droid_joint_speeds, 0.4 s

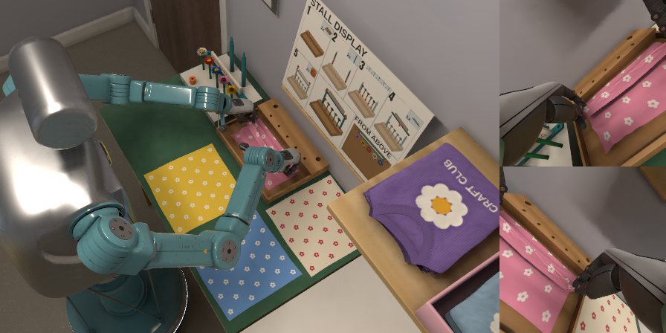R joints 49 14 -48 75 11 -65 43, 621 -112 67, 7 0 -100, 100 1 7, 0, tips 13 44 124, 22 48 125, 4 44 123. L joints 47 17 -51 80 11 -67 48, 601 114 60, 7 0 -100, -100 -1 -7, 0, tips 19 -73 111, 22 -77 126, 5 -41 119. Torso joints 314. Base. Camera 101 -702 1399, 28 43 -86, 85 -52 2

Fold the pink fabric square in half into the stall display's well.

[-0.07, 0.02, 0.00, 0.06, 0.05, -0.08, -0.01, 1.00, 0.000, 0.000, 0.000, 0.000, 0.000, 0.000, 0.000, 0.000, 0.000, -0.06, 0.01, 0.00, 0.05, 0.06, -0.09, -0.01, 1.00, 0.000, 0.000, 0.000, 0.000, 0.000, 0.000, 0.000, 0.000, 0.000, 0.000, 0.000, 0.000, 0.000]
